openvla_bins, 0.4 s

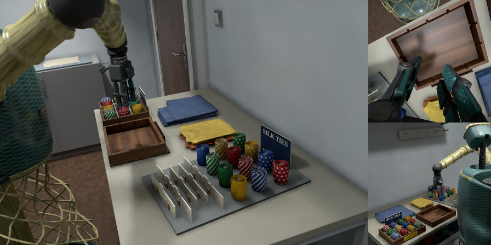R -228 -90 1255, 9 91 41, 40 -41 82, 40. Base. Camera 630, -9 -91 -41

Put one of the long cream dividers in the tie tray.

171 175 61 133 169 145 89 128 128 128
